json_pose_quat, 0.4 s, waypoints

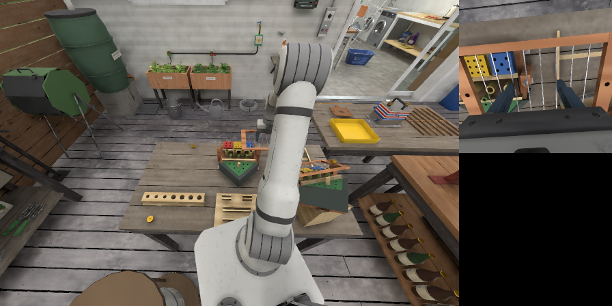R 522 -241 189, 0 -1 -100, -32 -95 1, 75. Base. Head -17 50. Camera -2 127 789, 62 -19 -76, -29 -96 0
{"arm": {"position": [0.522, -0.241, 0.189], "rotation": [0.003, 0.987, -0.163, 0.000], "gripper": 0.075}, "base": [0.000, 0.000, 0.000], "head": [-0.299, 0.868]}

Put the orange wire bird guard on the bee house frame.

{"arm": {"position": [0.553, -0.123, 0.190], "rotation": [0.000, 0.987, -0.162, 0.001], "gripper": 0.070}}
